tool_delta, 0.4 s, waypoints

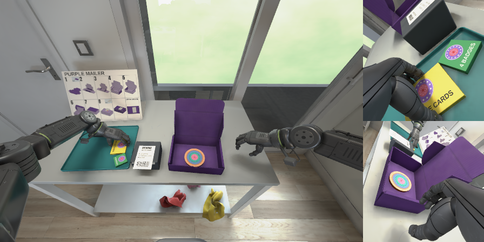R 253 472 303, -12 99 8, -83 -14 54, 40, tips 13 13 104, 18 66 105, 3 65 105, -11 66 102, -23 67 92. L -325 598 417, 0 100 0, -100 0 -8, 72, tips 12 3 104, 18 -82 107, 4 -82 105, -10 -81 102, -23 -81 89. Base. Head 0 45. Camera 1415, 0 71 71, 100 0 0

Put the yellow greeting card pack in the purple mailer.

R500500500500500500499t500500500m500500500r500500500l500500500 L500501501500500500485t500485502i500503501m500504500r500504500l500502501 B500500500 E500500
